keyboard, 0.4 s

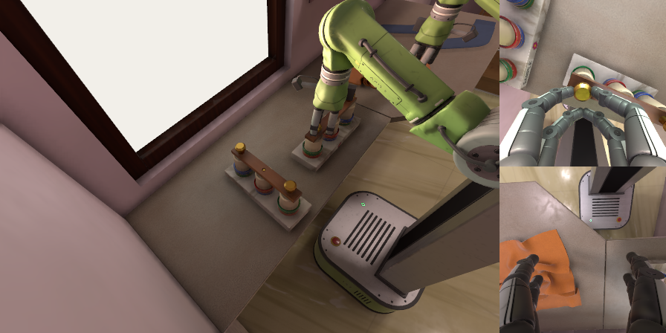R 466 465 666, 0 100 0, -69 0 -73, 126, tips 18 -74 147, 18 74 147, -18 74 147, -18 -74 147. L 154 470 451, 1 100 0, 38 0 93, 21, tips 20 17 146, 18 -19 146, -18 -3 146, -18 6 145. Base. Camera 603, -7 81 58, 100 9 0

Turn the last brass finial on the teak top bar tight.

L> a2 s2 e5 x15
